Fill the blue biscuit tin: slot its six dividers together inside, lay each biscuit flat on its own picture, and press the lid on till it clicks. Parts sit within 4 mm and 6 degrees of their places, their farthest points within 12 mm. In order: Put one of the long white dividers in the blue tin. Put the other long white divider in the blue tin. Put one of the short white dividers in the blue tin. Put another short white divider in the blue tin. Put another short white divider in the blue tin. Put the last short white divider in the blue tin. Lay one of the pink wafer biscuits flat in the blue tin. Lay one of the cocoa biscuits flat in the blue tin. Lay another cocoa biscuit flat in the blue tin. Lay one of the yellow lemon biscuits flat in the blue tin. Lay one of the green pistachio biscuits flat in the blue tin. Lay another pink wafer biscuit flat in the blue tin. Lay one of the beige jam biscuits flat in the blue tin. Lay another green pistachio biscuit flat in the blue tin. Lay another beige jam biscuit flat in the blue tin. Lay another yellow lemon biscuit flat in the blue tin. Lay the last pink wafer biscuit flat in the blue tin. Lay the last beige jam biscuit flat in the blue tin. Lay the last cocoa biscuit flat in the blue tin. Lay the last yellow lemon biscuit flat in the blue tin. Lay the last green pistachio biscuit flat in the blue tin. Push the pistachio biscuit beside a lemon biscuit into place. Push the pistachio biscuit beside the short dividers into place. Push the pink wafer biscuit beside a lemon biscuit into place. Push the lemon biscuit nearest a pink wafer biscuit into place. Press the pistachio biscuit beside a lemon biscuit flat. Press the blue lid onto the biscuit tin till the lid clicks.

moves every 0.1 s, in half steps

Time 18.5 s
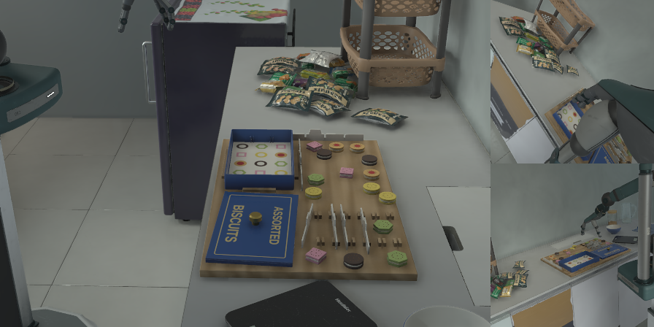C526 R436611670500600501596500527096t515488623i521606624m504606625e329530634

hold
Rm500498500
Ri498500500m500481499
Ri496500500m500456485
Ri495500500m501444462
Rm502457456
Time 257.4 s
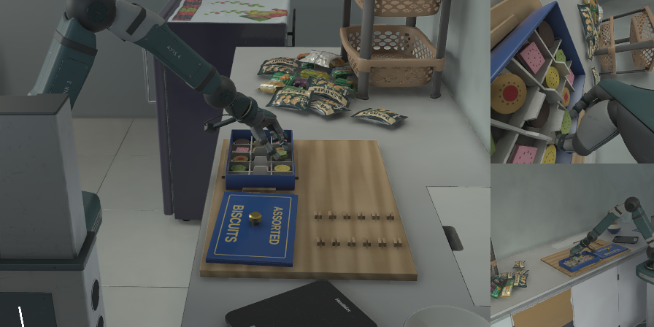C526 R518683639552582476543500590020t515522624i515570625m506544569e421581592

hold
hold
Rt500503500i501498500
Rt500501500i500499500
Rt500499500i500501500
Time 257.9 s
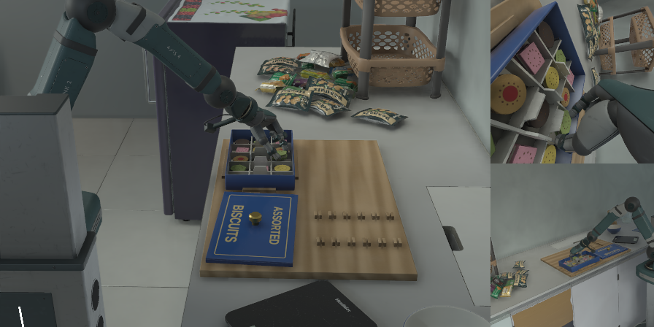C526 R518682639552582476543500590020t515522624i515571625m506544569e421581592

Rt500497500i500503500
Rt500496500i500504500
hold
Ri500503500m500500501
hold
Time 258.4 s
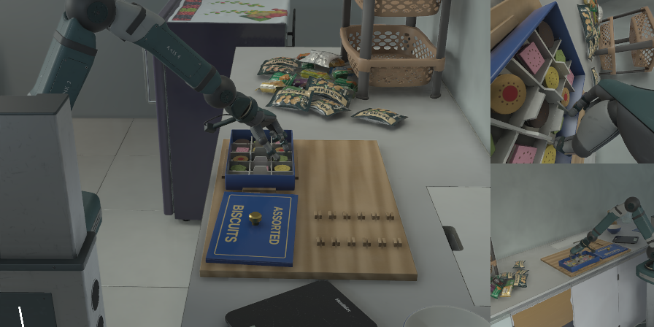C526 R518682639552582476543500590026t515518624i515574625m506544569e421581592

Ri500502500
Rm500500501
R500496500m500500503
R500478500
R499454497m500500503
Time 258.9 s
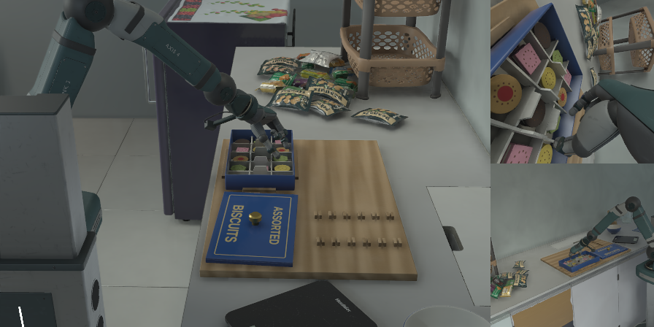C526 R518679639552582476543500590027t515517624i515576625m506544573e420581592

R496430494502504505500
R496420489505510509500
R495436482508518515500
R491462476513524519500
R493480472514528522500
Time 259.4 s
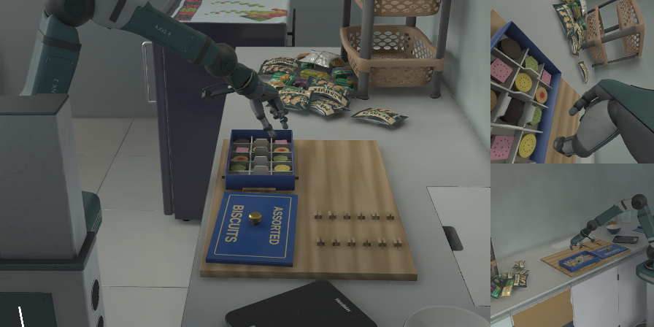C526 R516665635538589476555499584027t515517624i515576625m506544574e413577587

R492488470514528522500
R491492472512528521500
R491494472513530519500
R491494472513530519500
R491494472513530519500
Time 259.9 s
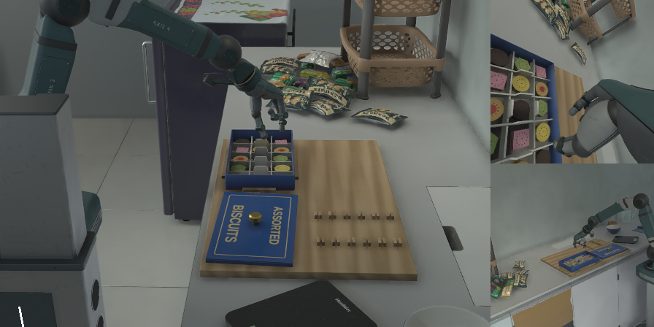C526 R513663628515597480575502567027t515517624i515576625m506544574e411576585

R491494472510530520500
R492494470510532520500
R492496470511532518500
R491496472511532518500
R491496472510530516500
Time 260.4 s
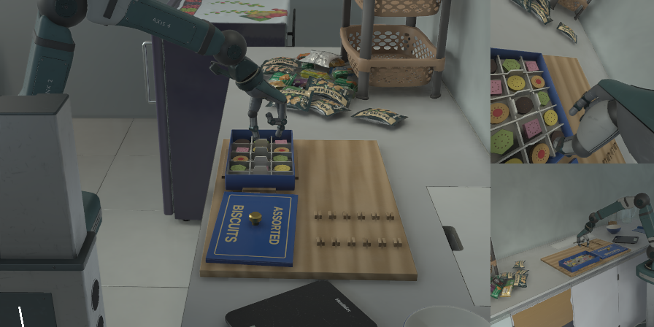C526 R509662621494599489589510544027t515517624i515576625m506544574e411576583

R492494474508528515500
R495496478506522511500
R498498486505516509500
R499500493
hold
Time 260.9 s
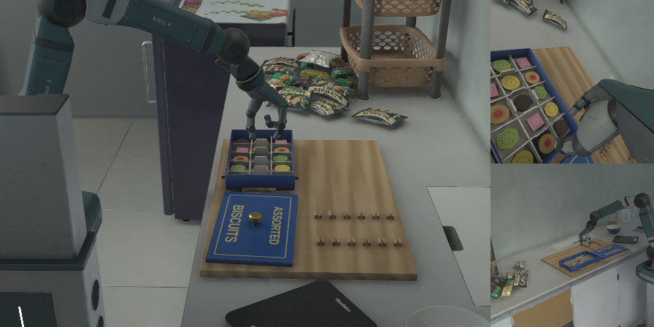C526 R508662618485599495594516530027t515517624i515576625m506544574e410576582

hold
R501500498500500500500
hold
R500500500
Rt505502501i500504500m500500501
Rt530516498i501519499m500499515
Rt549538486i505541492m498528546
Rt548558468i509557476m497581545
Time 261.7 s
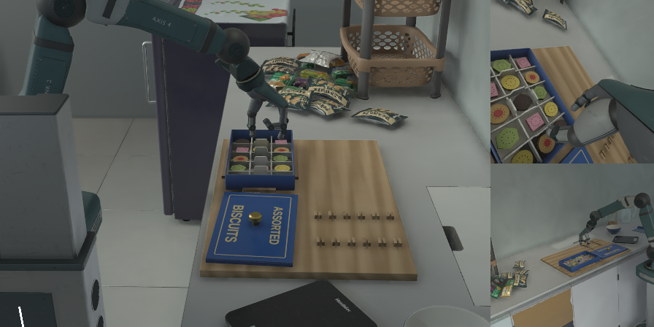C526 R508662618485599495594516530024t543531623i516595624m506544593e410576582

Rt521566456i509547474m499603516
Rt495554460i507525483m501580487
Rt485532477i504509492m501535481
Rt489513491i502500499m500507494
Rt494498505i502495505m500481511
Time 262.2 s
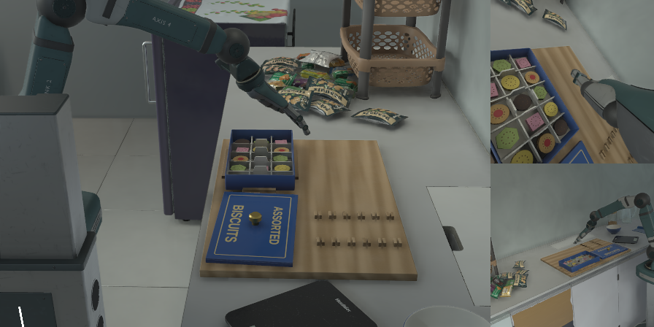C526 R508662618485599495594516530027t559602575i526640601m504647608e410576582

Rt492488514i502484513m500425513
Rt485482517i503480514m501397476
Rt479480516i502479513m501419443
Rt482487506i501487506
Rt489493503
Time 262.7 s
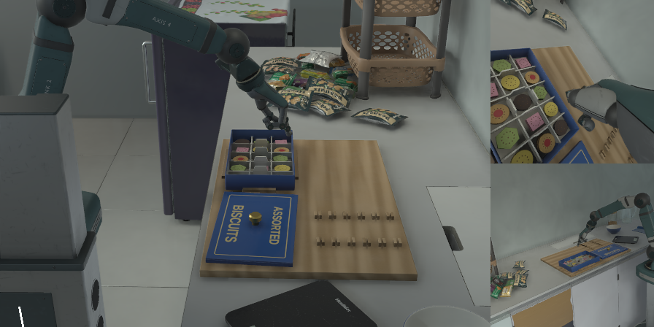C526 R508662618485599495594516530000t537581595i529611622m505540572e410576582

Rt496497499i500496501m500501491
Rt499498500i500502498
R497510505500498500500i500503498
R494528517500496500500i500505497
R490550531500494500500i501504497
